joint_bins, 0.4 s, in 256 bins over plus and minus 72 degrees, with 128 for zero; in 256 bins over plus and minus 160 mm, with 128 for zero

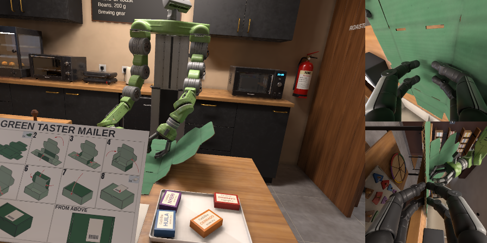R joints 21 -3 26 40 118 -87 -95, 551 -119 787, 60 80 -9, 0 11 99, 0, tips 19 -7 146, 18 6 146, -18 5 146, -18 -7 146. L joints -5 43 4 39 54 -87 -69, 690 27 808, 19 -48 -85, 12 88 -47, 23, tips 18 18 145, 18 -21 147, -18 -20 146, -18 21 147. Torso joints 704. Base. Camera 1629 186 1243, -96 -4 -28, -6 100 8

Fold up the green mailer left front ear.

119 102 153 157 81 148 142 0 128 128 128 128 128 128 128 128 128 128 128 128 128 128 128 128 128 128 128 99 128 129 128 128 128 128 128 128 128 128 128 128 128 128 128 128
